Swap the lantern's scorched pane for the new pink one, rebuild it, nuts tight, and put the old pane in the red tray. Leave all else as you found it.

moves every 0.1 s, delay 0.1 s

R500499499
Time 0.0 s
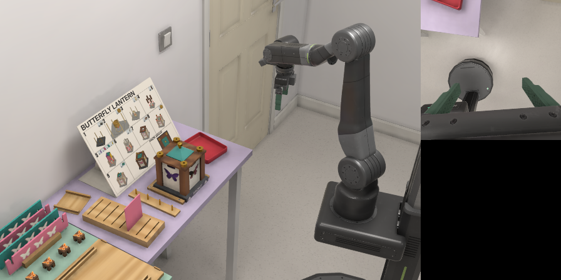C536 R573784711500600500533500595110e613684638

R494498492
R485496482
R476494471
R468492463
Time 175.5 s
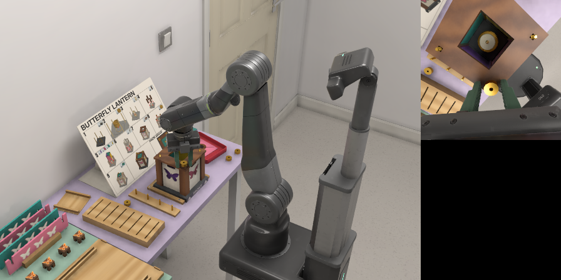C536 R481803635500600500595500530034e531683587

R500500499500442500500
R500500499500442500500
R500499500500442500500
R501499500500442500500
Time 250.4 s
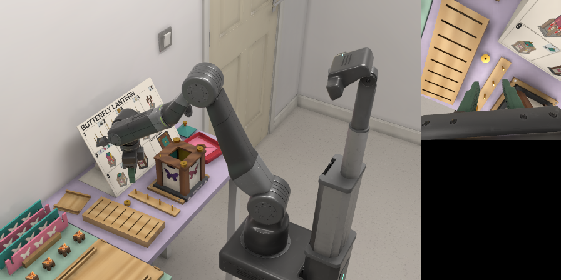C536 R435813627501600501484500599040e499694591

R488538493500447500500
R492539496500450500500
R496534497500466500500
R498525498500482501500
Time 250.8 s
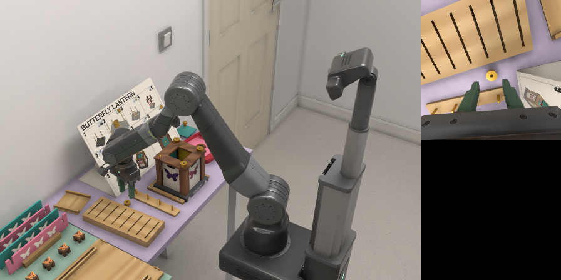C536 R430830624501600500421501561040e487703592

R500513499500492501500
hold
hold
hold
hold
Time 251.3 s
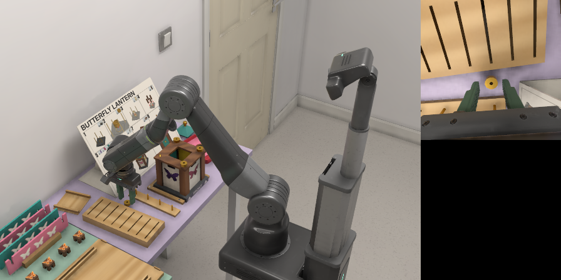C536 R430835624500600500415500552040e482706593

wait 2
R502499500
hold
R501499500
hold
R501501500
R500509501
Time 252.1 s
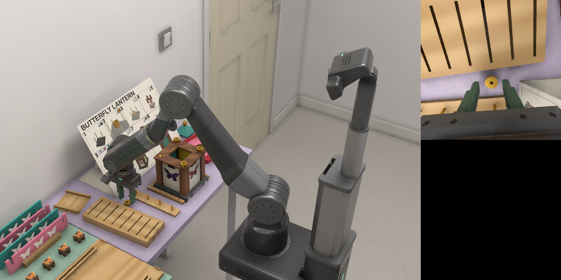C536 R430835624500600500415500552040e483706593

R500516501
R500512500
R501504500
hold
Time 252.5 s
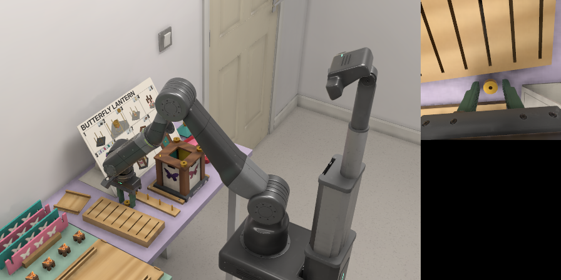C536 R430840624500600500415500552040e480709594

R501499500500501500460
hold
hold
hold
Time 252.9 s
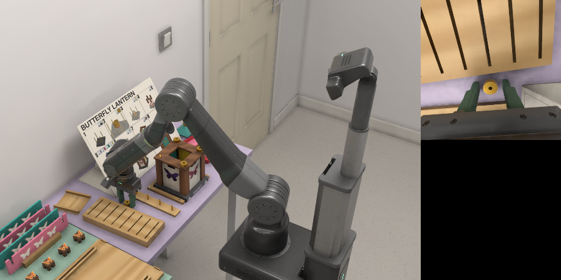C536 R430840624500600500415500553039e479709594

hold
hold
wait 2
R501492500
R501483500500498500500
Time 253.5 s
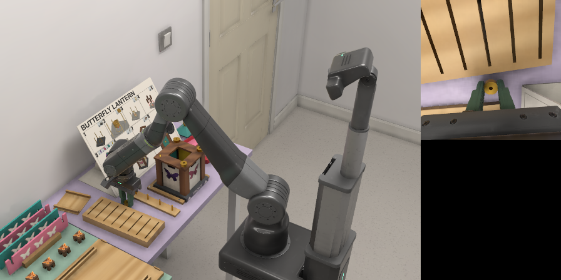C536 R430840624500600500415500553022e479709594

R504468502500487500500
R507455504500476500500
R513448509500470500500
R518447514500468500500
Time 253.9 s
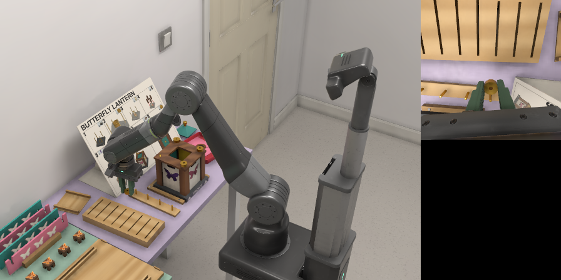C536 R432824625500600500405500530022e487702593

R522448518500467500500
R525450520500466500500
R529453523500466499500
R533457525500467499500
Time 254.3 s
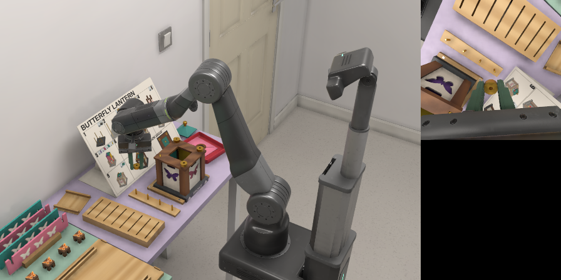C536 R441802634500600500402500479022e504692592

R536465528500467500500
R537475529501468500500
R529494522501476500500
R517510513500486499500
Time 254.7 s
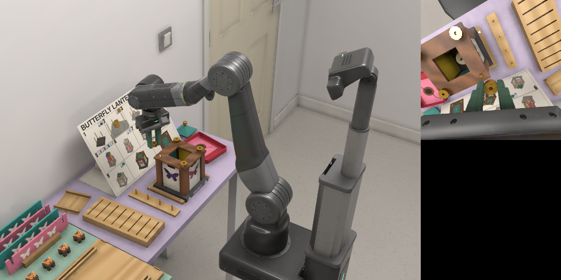C536 R456789646499600500423500436022e518687593

R507511505500494499500
hold
R501499499
hold
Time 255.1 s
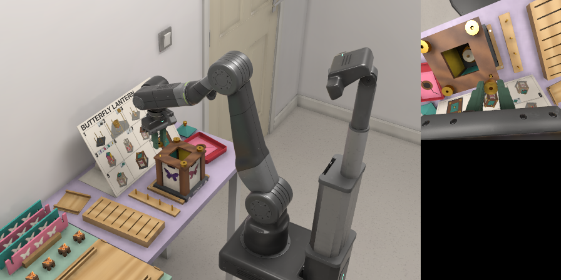C536 R459792648500600500429500430022e518687594

R501501500
R500507500
R500513500
R501516500
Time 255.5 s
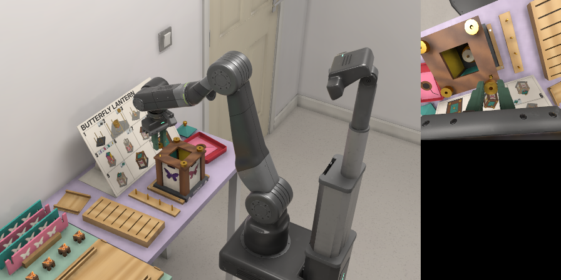C536 R459794649500600500428500430022e518687595

R501516500
R501512499
R501508499
R501506499
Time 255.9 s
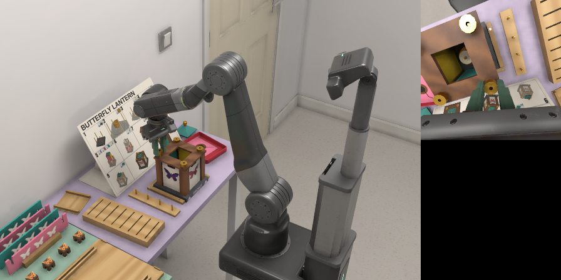C536 R459801649500600500428500430022e514689597

R501505500
R501503500
hold
hold
R501500500500524500500
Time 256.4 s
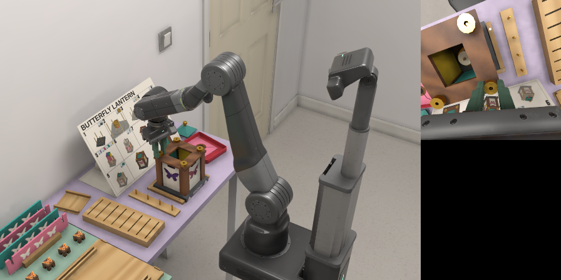C536 R459802649500600500428500430022e513689597

R501500500500549500500
R501500500500557500500
R500500500500558500500
R500500500500558500500
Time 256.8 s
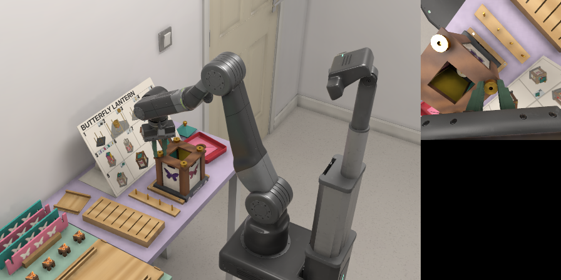C536 R459802649500600500402500481022e513689597

R500500500500558500500
R500500500500558500500
R500500500500558500500
R500500500500558501500
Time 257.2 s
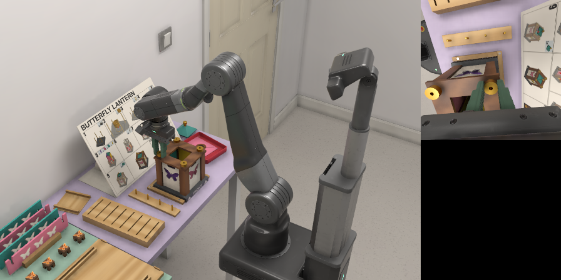C536 R459802649500600500424500565022e513689597

R500500500500557501500
R500500500500557500500
R500500500500558500500
R500500500500558500500
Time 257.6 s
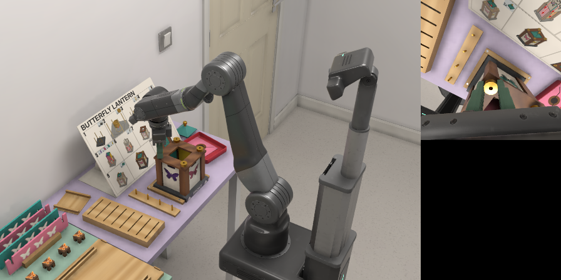C536 R459803649500600500501500600022e514689597

R500500500500558500500
R500500500500558501500
R500500500500558501500
R500500500500558500500
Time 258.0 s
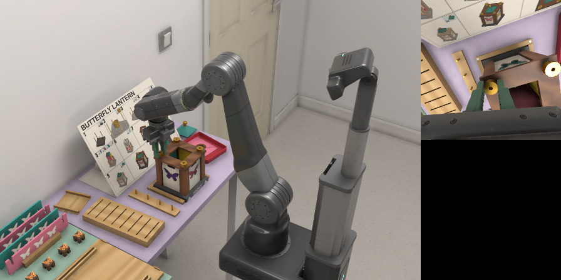C536 R459803649500600500578500562022e514689597

R500500500500558501500
R500500500500558501500
R500500500500558501500
R500500500500558501500
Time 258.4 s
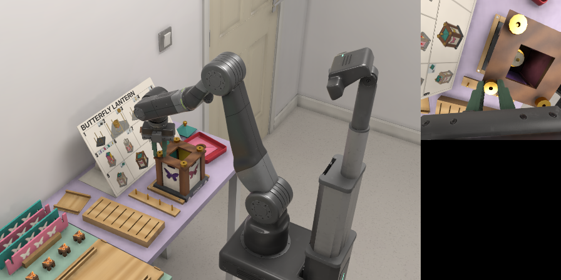C536 R459803649500600500598500479022e513689597

R501501500500558501500
R501501500500558501500
R501501500500558501500
R501501500500558501500
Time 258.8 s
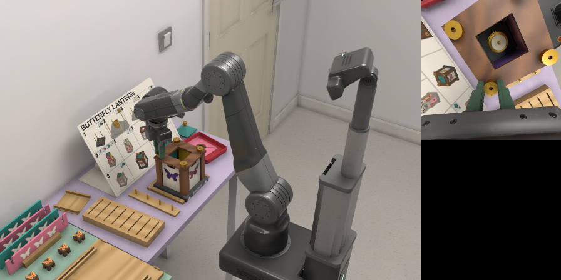C536 R459803649500600500545500411022e513689597

R501501500500554500512
R501501500500533500500
hold
hold
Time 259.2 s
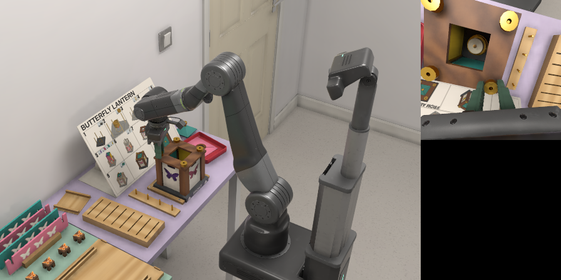C536 R459803649500600500475500403022e513689597

R501501500500500500500
hold
R501499499500496501500
R501499499500475501500
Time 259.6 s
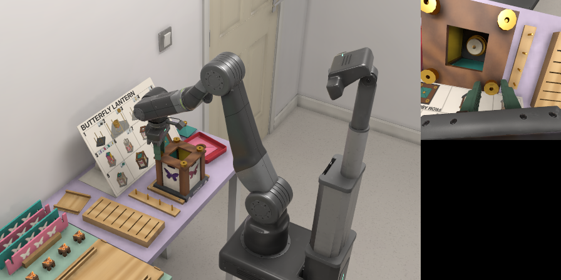C536 R459803649501600500473500404034e513689598

R501499499501453500500
R500499500501444500500
R500499500500443500500
R501499500500442500500
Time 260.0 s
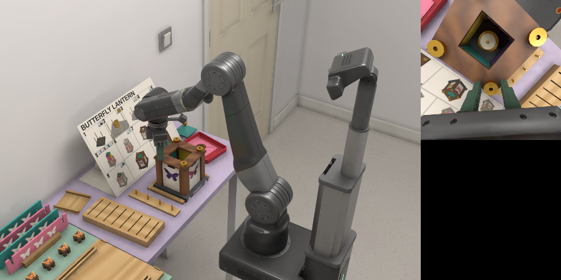C536 R459803649500600501531501405034e513689597

R501499499500442500500
R501499499500442500500
R501499499500442500500
R501499499501442500500
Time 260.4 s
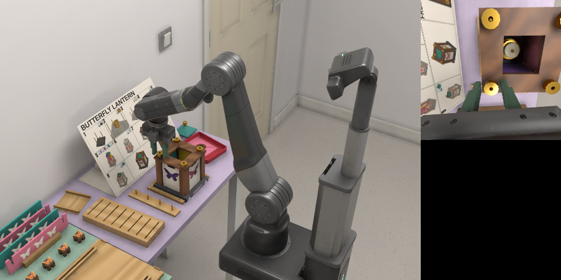C536 R459803649500600500593500464034e513689597

R501499499501443500500
R500500499500443500500
R500500500500442499500
R501499500500442499500
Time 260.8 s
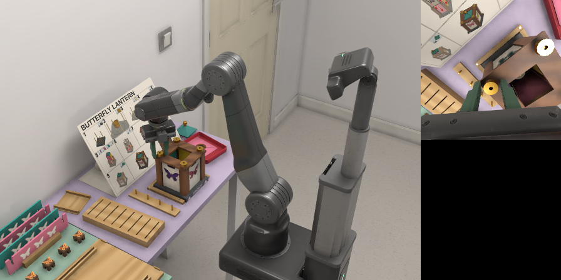C536 R459803649499600500587501549034e514689597

R501499499500442500500
R501499499500442500500
R501499499501442500500
R501499500501442500500
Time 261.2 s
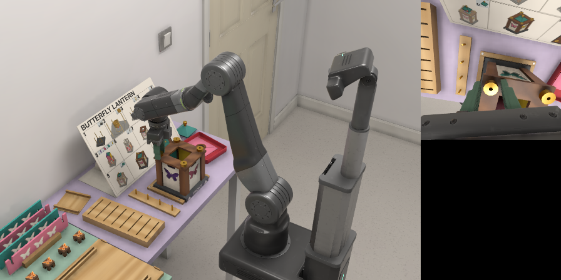C536 R459803649500600500516500599034e513689598

R501499500500442500500
R501500500500443500500
R501500499500443500500
R501499499500442500500
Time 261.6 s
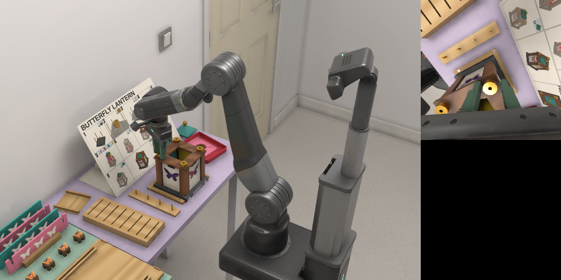C536 R459803649500600500434500575034e513689598

R501499499500442500500
R501499499501442500500
R501499499501442500500
R501499500500442500500
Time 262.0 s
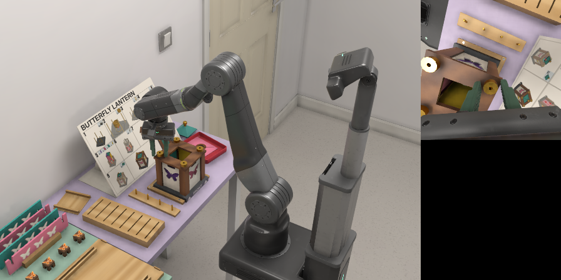C536 R459803649500600500400500496034e513689597

R501500500500446500466
R501500499500467500500
R501499499500489500500
hold
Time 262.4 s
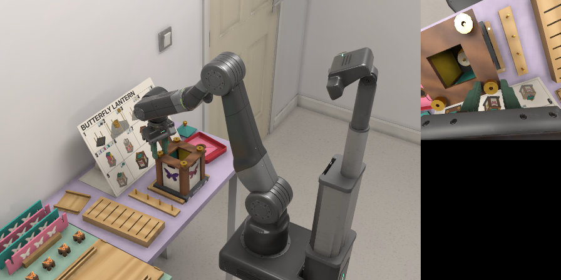C536 R459803649500600500428500431034e513689597

hold
hold
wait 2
R501499500500525500500
R501499500500549500500
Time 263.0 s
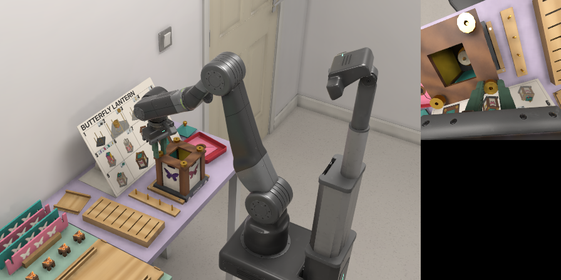C536 R459803649500600500429500430024e513689597

R501499500500557500500
R501499499500558501500
R500499499500558501500
R500499499500558500500
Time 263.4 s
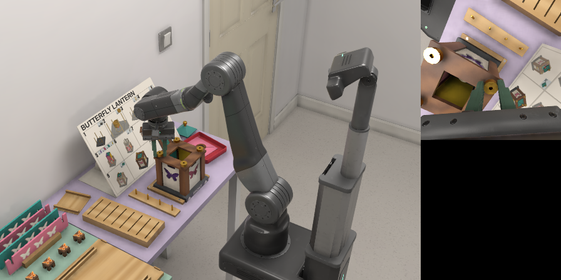C536 R459803649500600500400500504024e514689597

R500500499500558500500
R500500500500558501500
R500500500500557501500
R500500500500557501500
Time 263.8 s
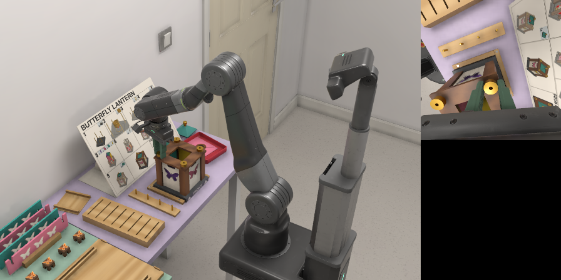C536 R459803649500600500440500580024e513689597

R500500500500558501500
R500500500500558501500
R500500500500558500500
R500500500500558500500
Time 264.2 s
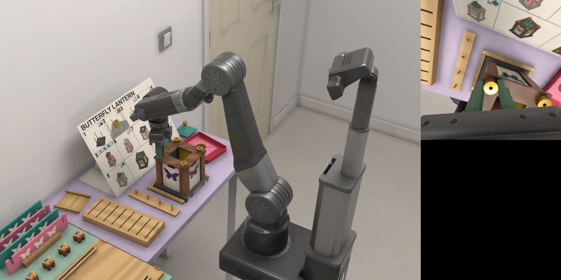C536 R459803649500600500523500597024e514689597

R500500500500558501500
R500500500500558501500
R500500500500558501500
R500500500500558501500
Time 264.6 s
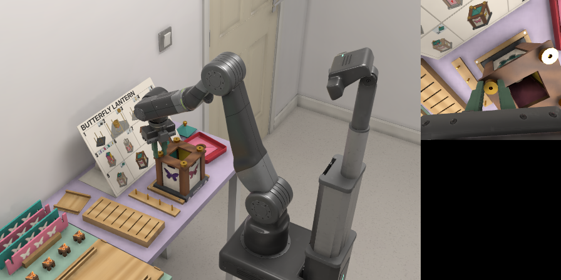C536 R459803649500600500590500543024e513689597

R500500500500558501500
R500500500500558501500
R501500500500558501500
R501500500500558501500
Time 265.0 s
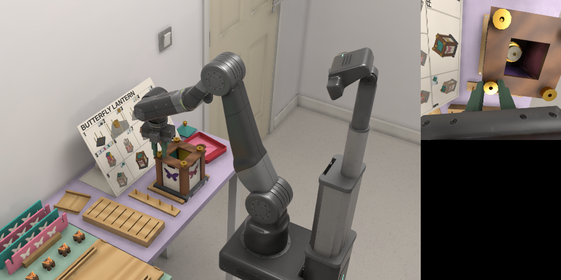C536 R459803649501600500591500458024e513689597

R501500500500558501500
R501500500500558501500
R501500500500557500500
R501500500500553500511
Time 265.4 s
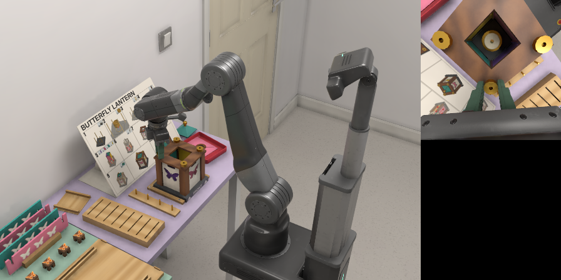C536 R459803649500600500524500403024e513689597

R501500500500533500500
R501500500500512500500
hold
R501499499501496500500
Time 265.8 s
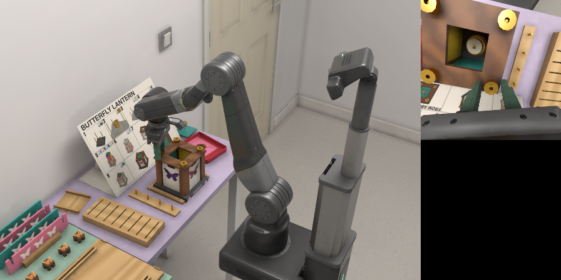C536 R459803649500600500473500404035e513689598

R501499499501475500500
R501499499500453500500
R500499500500444500500
R500499500500442500500
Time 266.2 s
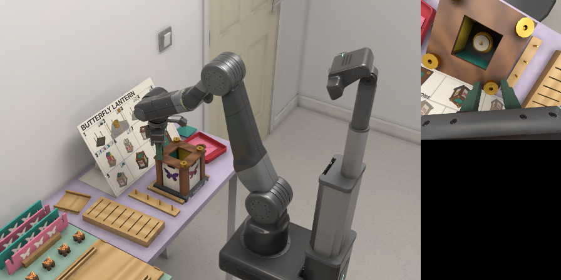C536 R459803649500600500510500400035e513689597

R501500499500442500500
R501500499500442500500
R501499500500442500500
R501499500500443500500
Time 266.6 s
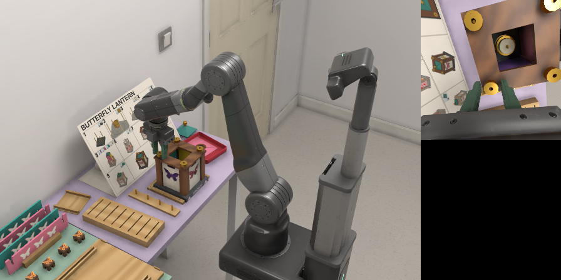C536 R459803649500600500583500445035e513689597

R501499499500443500500
R501499499501442500500
R501499499501442500500
R501500499500442500500
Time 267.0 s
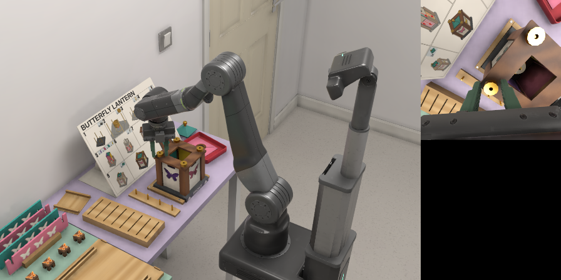C536 R459803649500600500596500529035e514689597

R500500500500442500500
R500499500500442500500
R501499499501442500500
R501500499501442500500
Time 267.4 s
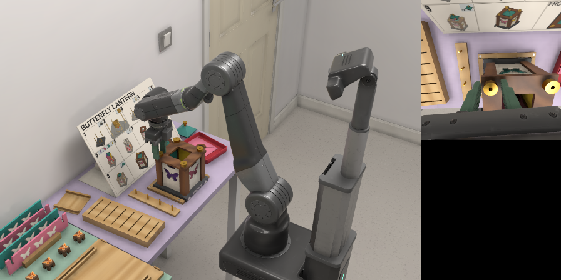C536 R459803649499600500538501593035e513689598

R501499499500442499500
R501499500500443499500
R501500499500443500500
R501500499500442500500
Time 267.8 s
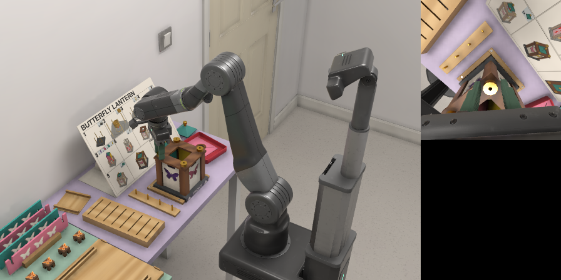C536 R459803649500600500452500588035e513689598

R501499499501442500500
R501499500501442501500
R501499500500442500500
R501499500500442500500
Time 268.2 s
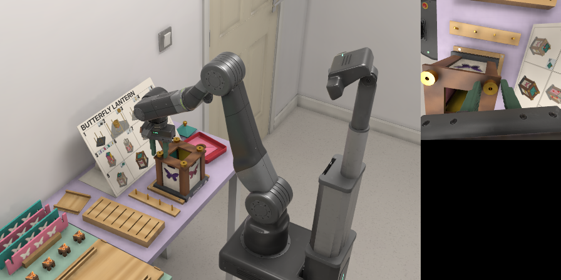C536 R459803649500600500402500518035e513689597

R501499499500442500500
R501499499500447500466
R501500499500467500500
hold
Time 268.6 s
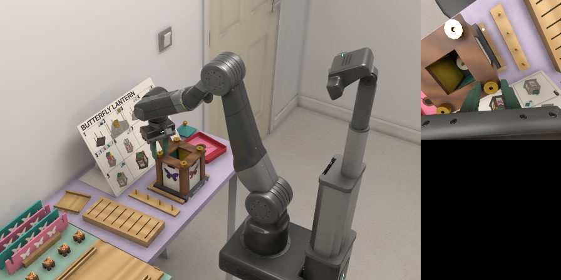C536 R459803649500600500422500438035e513689598

hold
R501499500500500500500
hold
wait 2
R501499500500525500500
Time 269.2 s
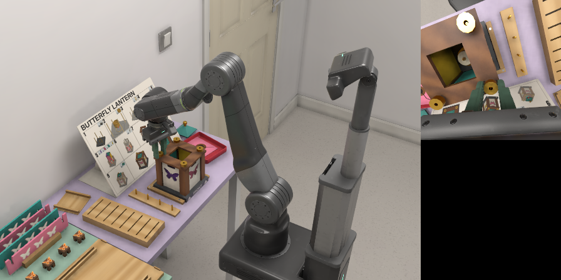C536 R459803649500600500429500430024e513689598

R501499500500549500500
R501499499500557500500
R501499499500558500500
R501499499500558500500
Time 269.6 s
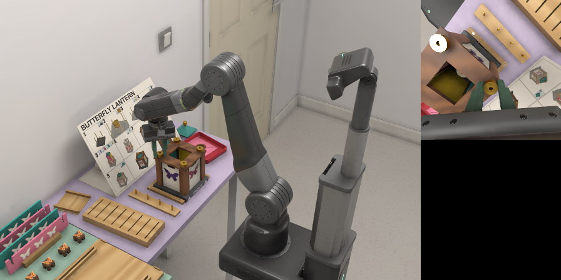C536 R459803649500600500404500471024e513689598

R500499500500558500500
R500499500500558500500
R500499500500557500500
R500499500500557500500
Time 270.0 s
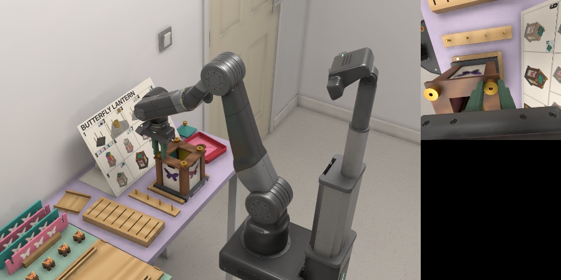C536 R459803649500600500424500565024e513689598

R500499500500558501500
R500499500500558501500
R500499500500558500500
R500499500500558500500
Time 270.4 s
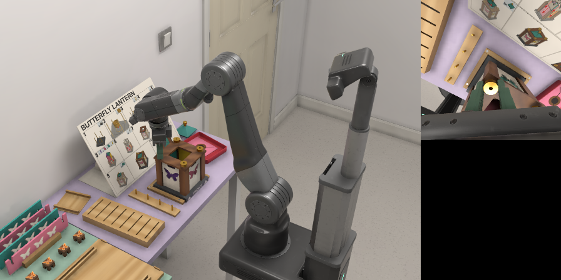C536 R459803649500600500501500600024e513689598

R500499500500558501500
R500499500500558501500
R500499500500558501500
R500499500500558501500
